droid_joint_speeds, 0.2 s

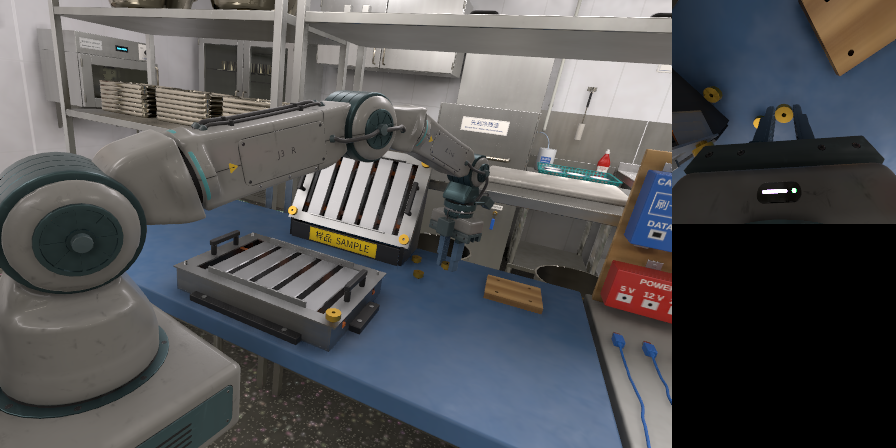R joints 13 69 -2 40 2 70 7, 755 -168 874, 1 0 -100, -36 -93 0, 25. Torso joints 529. Base. Camera -78 -400 1221, 79 53 -32, 58 -81 11

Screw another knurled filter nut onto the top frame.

[-0.02, -0.57, 0.10, 0.65, -0.09, -0.09, -0.53, 1.00, 0.000, 0.000, 0.000, 0.00]
